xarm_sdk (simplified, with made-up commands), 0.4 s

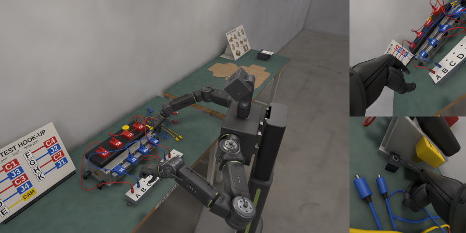R 604 -132 -3, 0 0 -100, 65 76 0, 0, tips 14 32 91, 16 44 91, 5 37 55, -8 34 50, -18 33 45. L 380 430 235, 30 12 -95, -92 29 -25, 15, tips 12 -20 104, 13 -58 105, 5 -36 62, -8 -34 56, -18 -33 50. Base. Camera -22 1124 1137, 30 -76 -58, -93 -37 1
right.set_servo_cartesian([603.6, -132.2, -2.6, 180.0, -0.2, 139.1])
right.set_gripper_position(0)
right.move_thumb(14.3, 32.3, 90.6)
right.move_index(15.8, 44.4, 91.4)
right.move_middle(5.3, 36.7, 55.1)
right.move_ring(-7.9, 33.5, 49.6)
right.move_little(-17.5, 33.0, 44.8)
left.set_servo_cartesian([380.0, 429.7, 234.8, -165.1, 11.3, -104.6])
left.set_gripper_position(158)
left.move_thumb(12.1, -19.8, 104.0)
left.move_index(13.1, -58.2, 105.0)
left.move_middle(5.3, -36.5, 61.8)
left.move_ring(-8.1, -34.0, 55.6)
left.move_little(-17.8, -32.6, 49.7)
base.move(0.0, 0.0, 0.0)

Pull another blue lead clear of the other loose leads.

right.set_servo_cartesian([603.3, -132.9, 20.2, 180.1, -0.2, 139.1])
right.move_thumb(16.3, 45.9, 82.6)
right.move_index(18.7, 32.6, 84.1)
right.move_middle(5.3, 37.7, 53.1)
right.move_ring(-8.8, 34.5, 48.0)
right.move_little(-17.6, 34.1, 43.3)
left.set_servo_cartesian([380.3, 429.7, 234.8, -165.1, 11.3, -104.6])
left.move_thumb(12.2, -19.9, 104.0)
left.move_index(13.0, -57.9, 105.0)
left.move_middle(5.3, -36.0, 61.7)
left.move_ring(-8.1, -33.8, 55.2)
left.move_little(-17.4, -32.7, 49.2)
base.move(-0.1, -0.1, 0.0)
